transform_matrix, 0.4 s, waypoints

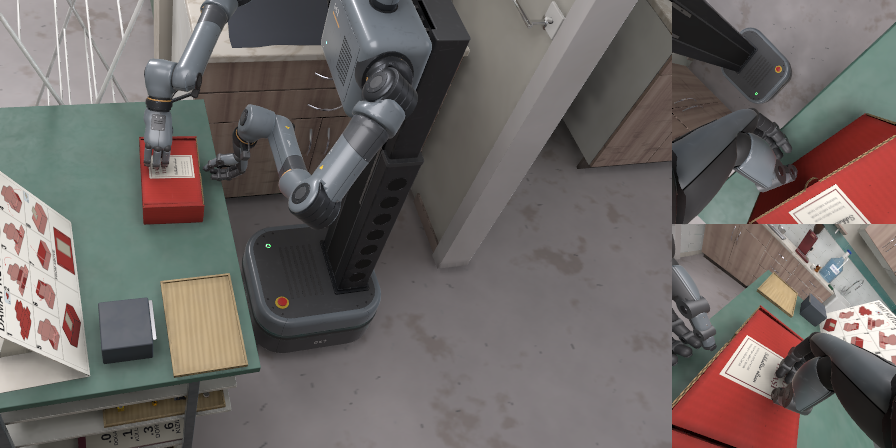R 549 20 91, 6 -2 -100, 18 98 -1, 15, tips 17 31 123, 25 62 124, 6 63 125, -14 63 121. L 416 39 46, 81 -14 -58, 58 1 81, 18, tips 17 -29 124, 25 -64 124, 6 -64 124, -14 -64 121. Base. Camera 714 1263 1580, -31 -52 -79, -95 25 20
right matrix: -0.983 0.175 0.055 0.549 0.175 0.985 -0.016 0.020 -0.057 -0.007 -0.998 0.091; gripper: 0.015; thumb: 0.017 0.031 0.123; index: 0.025 0.062 0.124; middle: 0.006 0.063 0.125; ring: -0.014 0.063 0.121
left matrix: 0.106 0.583 0.806 0.416 0.991 0.008 -0.136 0.039 -0.086 0.813 -0.576 0.046; gripper: 0.018; thumb: 0.017 -0.029 0.124; index: 0.025 -0.064 0.124; middle: 0.006 -0.064 0.124; ring: -0.014 -0.064 0.121
base: 0.000 0.000 0.000

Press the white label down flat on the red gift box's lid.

right matrix: -0.983 0.176 0.054 0.528 0.175 0.984 -0.024 0.020 -0.057 -0.014 -0.998 0.084; gripper: 0.016; thumb: 0.016 0.031 0.123; index: 0.025 0.065 0.125; middle: 0.006 0.064 0.124
left matrix: 0.106 0.584 0.805 0.417 0.991 0.008 -0.136 0.039 -0.086 0.812 -0.578 0.046; gripper: 0.019; thumb: 0.017 -0.029 0.123
